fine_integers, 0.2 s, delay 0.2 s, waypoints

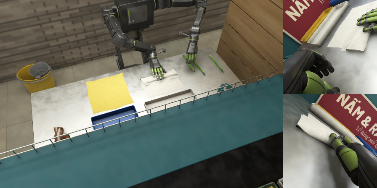R 529 18 818, 45 -4 -89, 89 -10 45, 30, tips 55 104 74, 27 144 96, 4 154 102, -18 145 97, -40 123 85. L 546 244 926, 14 -9 -99, -82 55 -17, 33, tips 15 -23 124, 21 -71 126, 4 -71 125, -13 -72 121, -28 -73 109. Base. Camera 1711 -509 2164, -61 20 -77, 33 94 -2
52887,1808,81812,20608,18508,4496,2956,5488,10408,7440,2694,14376,9634,435,15352,10193,-1763,14528,9707,-3998,12338,8494,54575,24379,92555,-14311,26959,-2257,3315,1473,-2283,12419,2103,-7095,12585,402,-7103,12548,-1256,-7161,12137,-2772,-7348,10920,0,0,0

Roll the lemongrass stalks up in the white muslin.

52690,1816,81442,20672,18700,4458,2936,5488,10399,7447,2687,14166,9864,394,15309,10207,-1776,14412,9803,-3999,11937,8793,54547,24344,92569,-14437,26927,-2217,3423,1468,-2294,12420,2121,-7132,12528,402,-7083,12486,-1253,-7166,12133,-2764,-7310,10912,-4,-3,-2
